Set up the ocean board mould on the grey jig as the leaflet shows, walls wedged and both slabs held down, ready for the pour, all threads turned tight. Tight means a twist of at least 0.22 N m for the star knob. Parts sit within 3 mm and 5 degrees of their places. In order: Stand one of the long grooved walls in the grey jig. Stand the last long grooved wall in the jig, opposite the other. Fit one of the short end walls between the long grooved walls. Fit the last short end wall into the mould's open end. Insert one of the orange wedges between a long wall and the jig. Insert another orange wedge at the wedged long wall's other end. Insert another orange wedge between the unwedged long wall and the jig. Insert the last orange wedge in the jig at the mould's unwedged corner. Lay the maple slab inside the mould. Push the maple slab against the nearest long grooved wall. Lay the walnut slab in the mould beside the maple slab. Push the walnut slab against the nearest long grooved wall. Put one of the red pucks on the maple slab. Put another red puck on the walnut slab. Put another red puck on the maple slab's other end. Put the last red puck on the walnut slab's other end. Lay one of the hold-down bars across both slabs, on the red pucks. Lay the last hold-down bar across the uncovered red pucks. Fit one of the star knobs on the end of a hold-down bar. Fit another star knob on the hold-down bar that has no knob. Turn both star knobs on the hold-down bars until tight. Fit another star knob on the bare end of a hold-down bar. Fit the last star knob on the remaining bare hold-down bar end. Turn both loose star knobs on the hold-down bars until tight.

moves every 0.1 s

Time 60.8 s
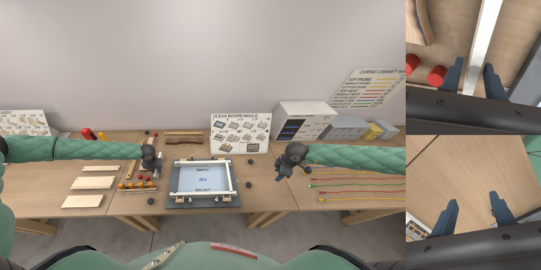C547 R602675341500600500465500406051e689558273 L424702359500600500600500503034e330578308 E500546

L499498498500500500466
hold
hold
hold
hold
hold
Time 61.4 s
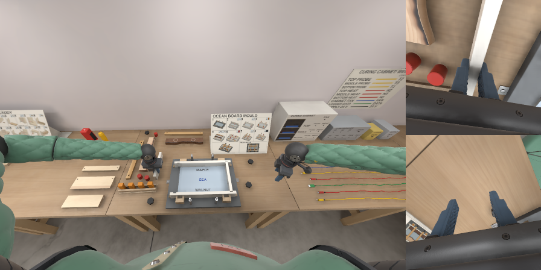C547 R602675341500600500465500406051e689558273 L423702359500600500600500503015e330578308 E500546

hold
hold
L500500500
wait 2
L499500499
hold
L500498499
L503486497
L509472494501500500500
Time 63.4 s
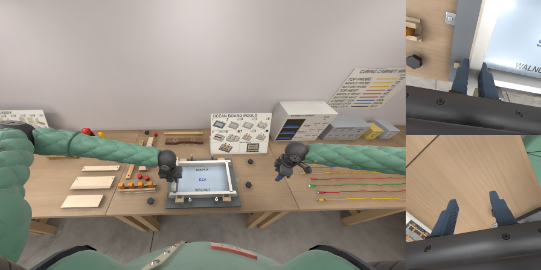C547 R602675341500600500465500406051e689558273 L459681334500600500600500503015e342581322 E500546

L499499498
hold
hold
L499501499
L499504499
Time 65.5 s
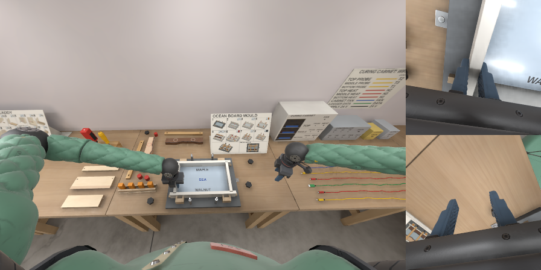C547 R602675341500600500465500406051e689558273 L459697334500600500600500503015e345589323 E500546

L499502499500500500515
hold
hold
hold
hold
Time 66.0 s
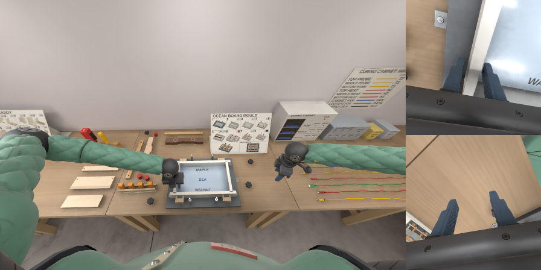C547 R602675341500600500465500406051e689558273 L459698333500600500600500503030e346589323 E500546

hold
hold
L499492499
L499484499
L499480499
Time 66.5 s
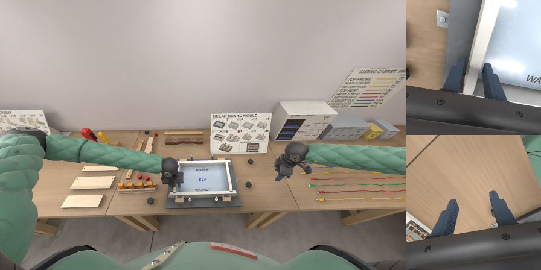C547 R602675341500600500465500406051e689558273 L459695334500600500600500503030e345588322 E500546

L498480498
L495482499
L491483500
L484485501e488486492
L477487501500500500508e483484487
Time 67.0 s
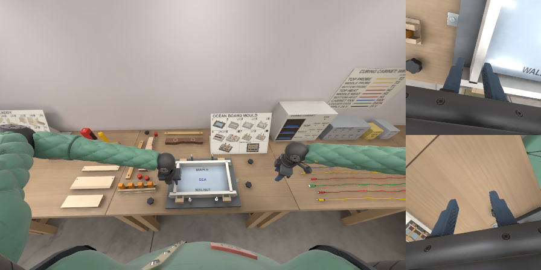C547 R602675341500600500465500406051e689558273 L457686334500600500600500503030e340583319 E500546

L466489502500499500500e477482479
L457492502500499500514e470483469
L449495503500499500500e468483462
L446497503500498500500e469484459
L447499503e473485461
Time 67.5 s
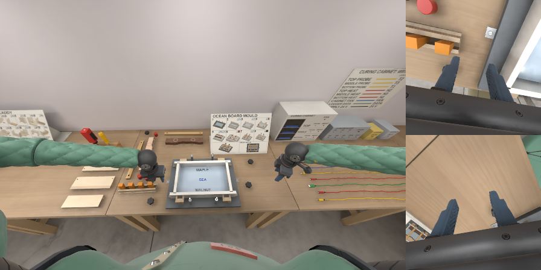C547 R602675341500600500465500406051e689558273 L433683336500600500600500505044e324573301 E500546

L457501502e481487471
L474500502e490493484
L491499501e498500496
Le501500503
hold
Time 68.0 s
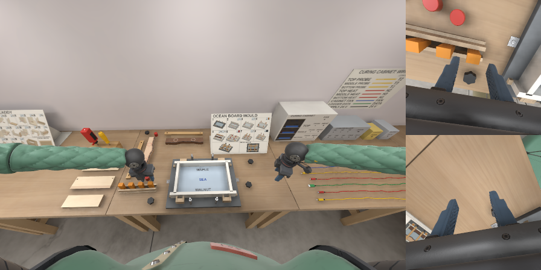C547 R602675342500600500465500406051e690558274 L422683337500600500600500505044e319570292 E500546

hold
hold
hold
L499513498
L500527498
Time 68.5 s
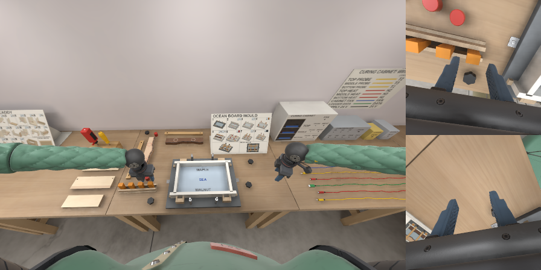C547 R602675341500600500465500406051e690558274 L421685337500600500600500505044e319571292 E500546

L500531499
L500525499
L499514499
L500504498
L500499499
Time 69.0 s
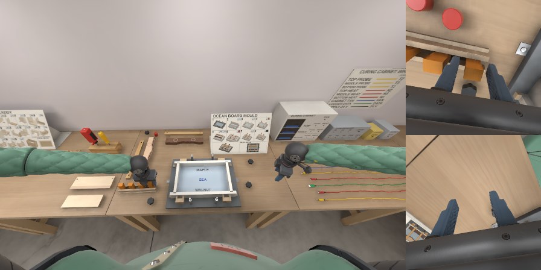C547 R602675341500600500465500406051e690558273 L422696336500600500600500505044e321576294 E500546

L500499499501500500460
L499499499501499500460
L499499499500500500460
L499499499500500500468
hold
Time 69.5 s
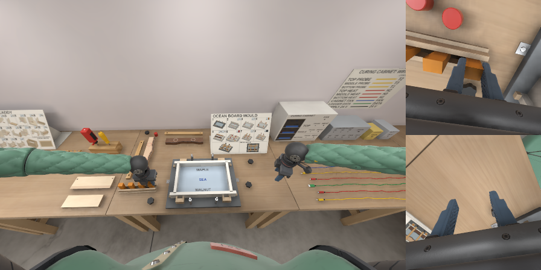C547 R602675341500600500465500406051e689558274 L422696336500600500600500506025e321576295 E500546

hold
hold
hold
L500491499e501493505
L500482500e500490503
L502479502
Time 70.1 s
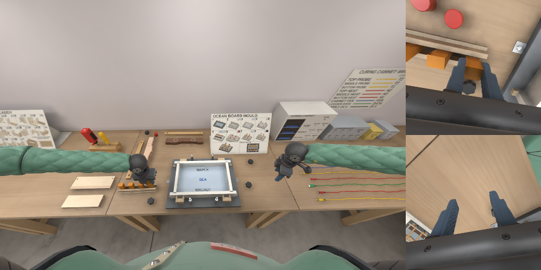C547 R602675341500600500465500406051e690558273 L422691337500600501600500506025e321574294 E500546

L505482503
L510484509
L515485515
L522484521500501500500
L529482527
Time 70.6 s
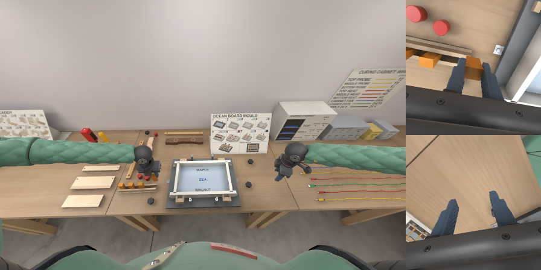C547 R602675341500600500465500406051e690558274 L430683345500600500600500505025e324572300 E500546

L533482531e526497540
L535482534e531497543
L539483537500501500500e534499544
L540486537e536500543
L543491539501501500500e541502544
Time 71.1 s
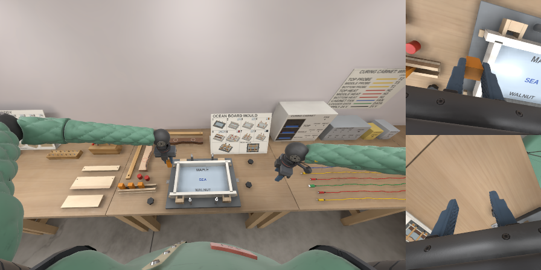C547 R602675341500600500465500406051e689558273 L447676362500600500600500504025e339571321 E500546

L543497539e542506541
L539506534e542511536
L530512525e535513527
L516509512e522508516
L504503503501501499500
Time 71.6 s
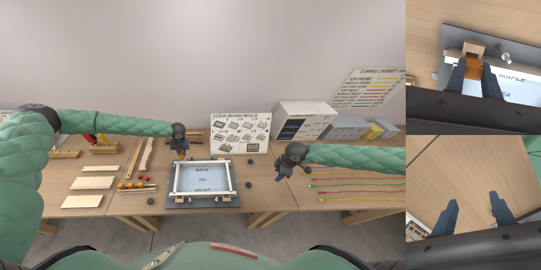C547 R601675340500600500465500406051e689558272 L465679377499600501600501504025e355574336 E500546

hold
hold
hold
L500499499
L500501499
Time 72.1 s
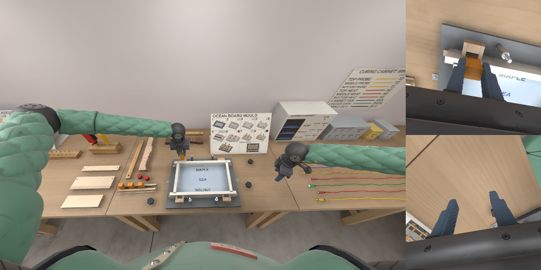C547 R602675341500600500465500406051e689558273 L465679377500600501600500503025e356574336 E500546

L499506499
L498508498
L498507497
L498506497
L498505496
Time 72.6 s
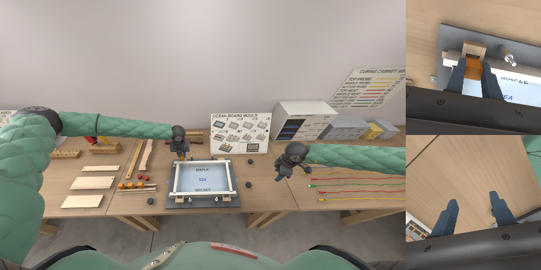C547 R602675341500600500465500406051e689558273 L465683376500600501600500503025e356577336 E500546

L499505496
L499506497
L499509498
L499512498
L499514498
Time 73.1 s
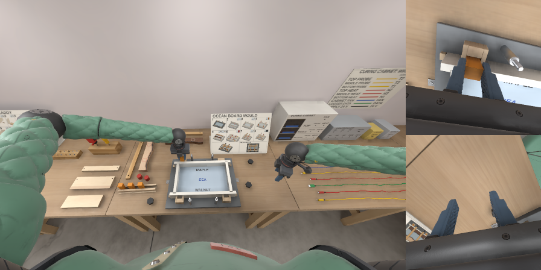C547 R602675341500600500465500406051e689558273 L465688376500600501600500503025e356580335 E500546

L499514499
L499511499e508507504
L499507499e508503505
L500503499
hold
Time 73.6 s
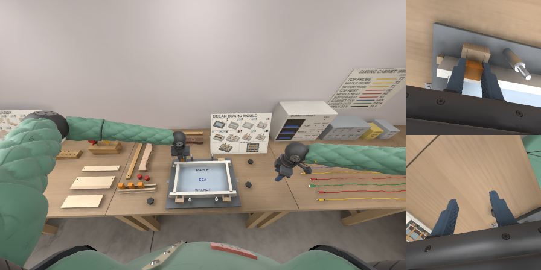C547 R602675341500600500465500406051e689558273 L465693376500600501600500503025e358582336 E500546

hold
hold
L499501499500500500515
hold
hold
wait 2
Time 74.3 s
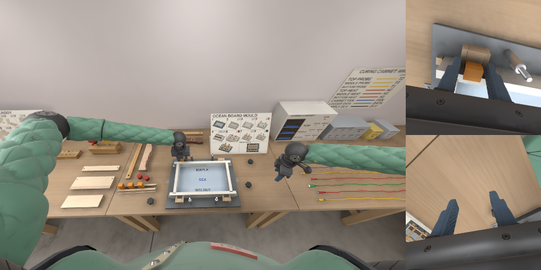C547 R602675341500600500465500406051e689558273 L465693376500600500600500503040e358582336 E500546

hold
hold
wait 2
L499492499
L499485499
L499481499
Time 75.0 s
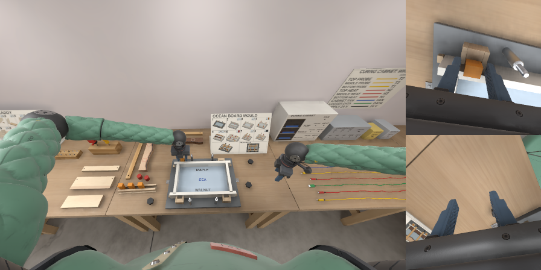C547 R602675341500600500465500406051e689558273 L465690375500600501600500503040e357581336 E500546

L498481498
L495483497
L491484494
L484487490
L478488486500500499500e482491487
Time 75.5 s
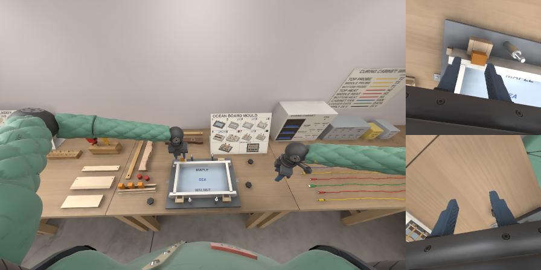C547 R601675341500600500465500406051e689558273 L462683374500600501600500503040e352577333 E500546

L468491481500499499500e475491480
L461493476500499500503e470492474
L454497472e467494468
L451499471500500500503e466492464
L446502469499499500500
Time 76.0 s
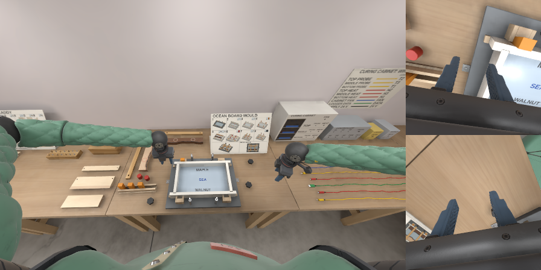C547 R602675341500600500465500406051e689558273 L441680361500600501600500504044e335571316 E500546

L445503468
L442504466
L443504467500499500500e468491448
L449504470
L459503476
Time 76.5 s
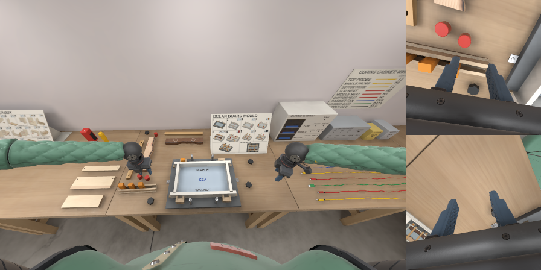C547 R602675341500600500465500406051e690558274 L413682345501600501600499506044e317568288 E500546

L477501486
L492500495
hold
hold
hold
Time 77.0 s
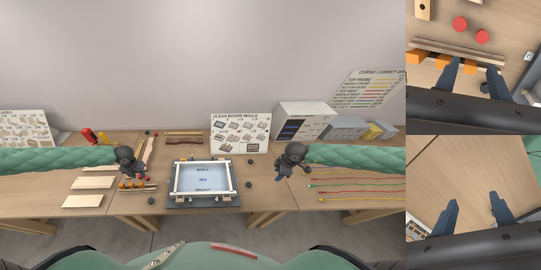C547 R602676342500600500465500406051e689558274 L407683342501600500600499506044e314567282 E500546

hold
hold
L500498498
L500498499
hold
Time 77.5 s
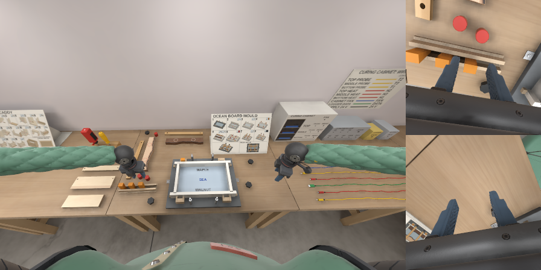C547 R602675341500600500465500406051e690558274 L408683342501600500600499506044e314567282 E500546

hold
hold
L501506491
L501513484
L500519482
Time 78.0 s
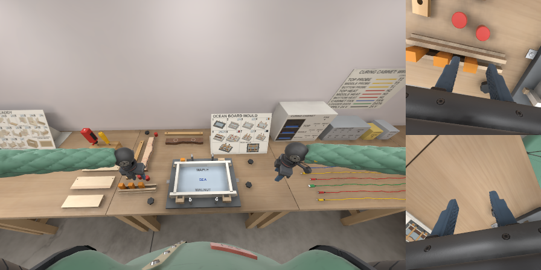C547 R602675341500600500465500406051e689558274 L408686339500600500600500506044e314568281 E500546

L500521487
L500522492e507508513
L500519497
L500510500
L500503499
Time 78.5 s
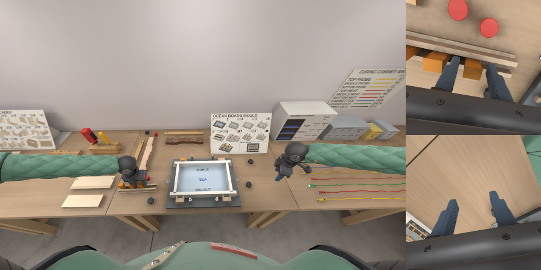C547 R602675341500600500465500406051e690558274 L408695336500600500600499506044e315571284 E500546

L500499499500500501500
L500498498500500501460
L500498498500500500460
L500499499500500500464
hold
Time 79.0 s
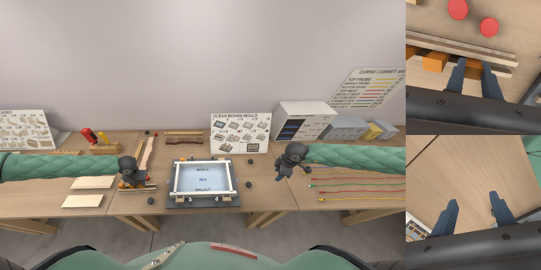C547 R602675341500600500465500406051e690558274 L408695336500600500600500506025e316571284 E500546

hold
hold
L499499499
hold
hold
hold
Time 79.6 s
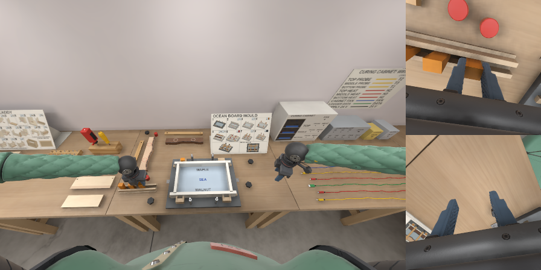C547 R602675341500600500465500406051e690558274 L408695336500600500600500506025e316571284 E500546

hold
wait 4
L500487500
L503475501
L513471504
L526477507
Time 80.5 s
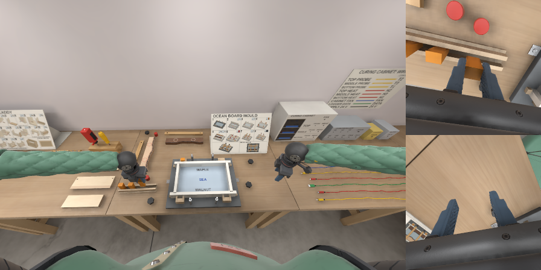C546 R602675341500600500465500406051e690558274 L412687337500600500600500506025e315569284 E500546

L543478514e520502542
L554479519e528503554
L562480521e536505561
L562483520500501499500e539506558
L564484520500501499500e543506558
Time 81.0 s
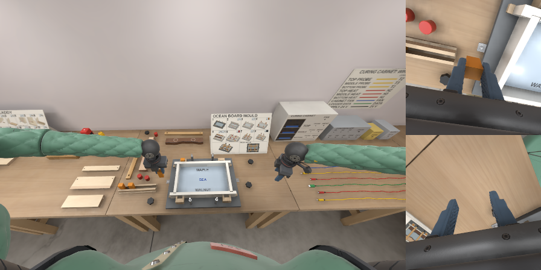C547 R602675341500600500465500406051e689558273 L441677347500600500600500505025e329571308 E500546

L563486520e548509556
L563489519e552509554
L563491519e554510550
L564493520e557510547
L565495521e560510544
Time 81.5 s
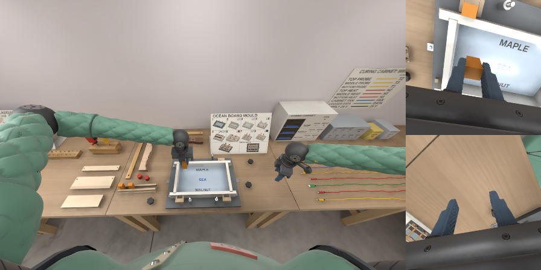C547 R602675341500600500465500406051e689558273 L472673358500600500600500505025e355575336 E500546

L563497520e560509539
L563497520e561510535
L562498520e562510531
L563498522500501499500e564510528
L563502523e565511524
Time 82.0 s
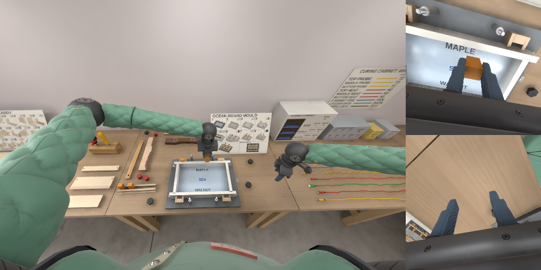C547 R601675341500600500465500406051e689558273 L505672369500600499600500504025e385579353 E500546

L561507523501501499500e565515519
L553513520e559515514
L540516516
L522511509
hold
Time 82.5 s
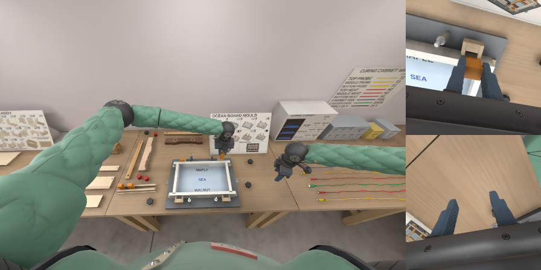C547 R600675340500600500465500406051e687558272 L529679379500600500600500504025e409585359 E500546

L497498499501500500500
hold
L499500499
L499504499
L498507499
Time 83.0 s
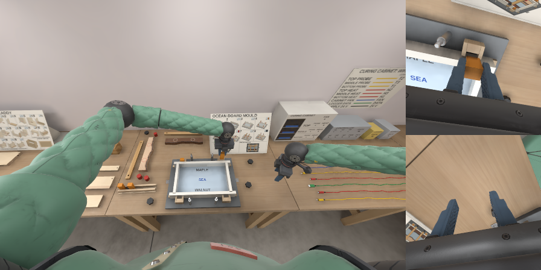C547 R601675341500600500465500406051e688558273 L529680379500600500600500503025e410585360 E500546

L498508498
L498506497
L498505496
L498504496
L499505496
